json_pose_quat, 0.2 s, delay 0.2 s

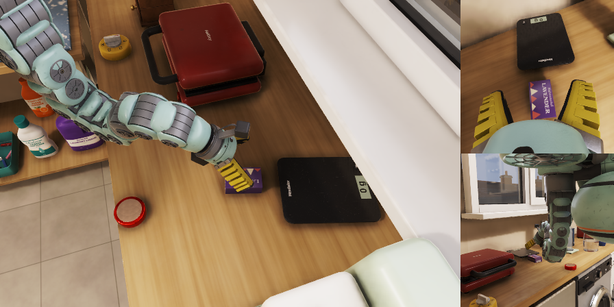R 586 -230 97, 69 -20 -70, -27 -96 0, 80. Camera 429 -544 667, 20 51 -84, 95 -31 3
{"arm": {"position": [0.586, -0.230, 0.097], "rotation": [0.054, 0.913, -0.127, 0.384], "gripper": 0.080}}

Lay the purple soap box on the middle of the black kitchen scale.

{"arm": {"position": [0.591, -0.233, 0.043], "rotation": [0.055, 0.913, -0.129, 0.384], "gripper": 0.079}}
